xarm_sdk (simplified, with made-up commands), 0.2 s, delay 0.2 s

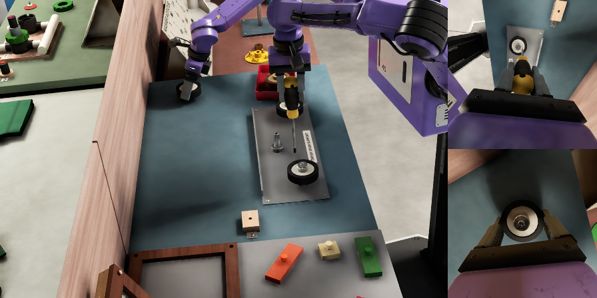R 593 -494 39, 32 -16 -93, -43 -90 0, 79. L 417 55 277, 0 0 -100, 96 -28 0, 35. Base. Camera 819 1413 1123, -13 -81 -57, -97 23 -10
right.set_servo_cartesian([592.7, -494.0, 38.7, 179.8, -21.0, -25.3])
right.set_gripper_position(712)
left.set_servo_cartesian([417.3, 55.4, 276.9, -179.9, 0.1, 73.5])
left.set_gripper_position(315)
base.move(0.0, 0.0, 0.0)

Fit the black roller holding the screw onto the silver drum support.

right.set_servo_cartesian([560.0, -424.2, 107.2, 179.9, -21.2, -21.0])
right.set_gripper_position(623)
left.set_servo_cartesian([416.6, 56.0, 277.5, -180.0, 0.1, 73.5])
left.set_gripper_position(225)
base.move(0.1, 0.0, 0.0)
